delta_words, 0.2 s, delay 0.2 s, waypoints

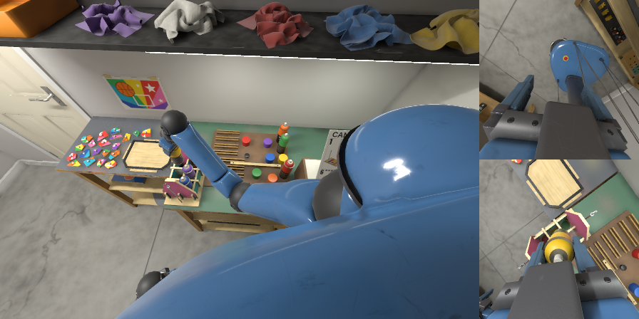R -276 580 420, -36 90 24, 51 -3 86, 51. L -261 856 -47, 0 100 0, 86 0 51, 94. Base. Head -28 58. Camera 1741, 0 85 53, 100 0 0

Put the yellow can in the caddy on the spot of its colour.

R left 45 down 73 near 4 tipnear 3 cw 1 tipright 3 close 10 L right 0 B500500500 E500500
